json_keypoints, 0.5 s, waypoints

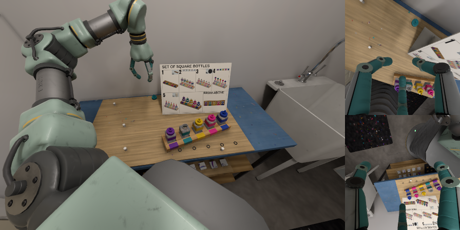R 269 -232 439, 0 0 -100, 0 100 0, 142, tips 0 -82 147, 71 41 147, -71 41 147. L 464 433 278, 7 5 -100, 99 12 8, 50, tips 0 33 147, 29 -17 147, -28 -16 146. Base. Head 32 47. Camera 91 44 559, 57 36 -73, 54 -84 0
{"right": {"points": [269.0, -231.7, 558.7, 268.8, -312.6, 438.6, 269.0, -150.5, 438.7], "thumb": [0.0, -81.9, 146.7], "index": [70.7, 40.8, 146.7], "middle": [-70.7, 40.8, 146.7]}, "left": {"points": [454.6, 427.1, 397.3, 498.3, 436.9, 280.6, 428.7, 428.8, 275.0], "thumb": [0.0, 33.0, 146.7], "index": [29.3, -16.9, 146.5], "middle": [-28.2, -16.3, 146.2]}, "base": [0.0, 0.0, 0.000], "head": [0.565, 0.820]}

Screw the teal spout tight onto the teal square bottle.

{"right": {"points": [269.2, -231.8, 558.7, 268.9, -312.7, 438.5, 269.2, -150.6, 438.8], "index": [70.7, 40.8, 146.8]}, "left": {"points": [532.8, 508.9, 398.7, 559.6, 551.5, 284.1, 533.5, 486.3, 275.6], "thumb": [0.0, 32.7, 146.8], "index": [29.4, -17.0, 146.5], "middle": [-29.2, -16.3, 146.2]}, "base": [0.1, 0.1, 0.000]}
